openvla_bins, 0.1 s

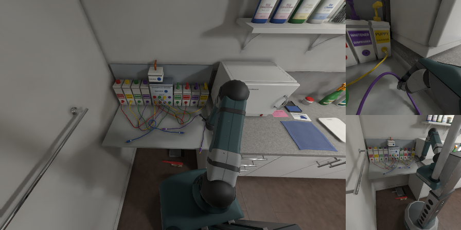R 261 42 989, -36 18 91, 81 -43 41, 0, tips 14 43 124, 17 51 126, 6 45 63. Base. Head -10 49. Camera 1660, 0 -65 -76

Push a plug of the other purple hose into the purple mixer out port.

127 121 131 127 127 131 1 128 128 128 128 128 128 128 128 128 128 128 128 128 128
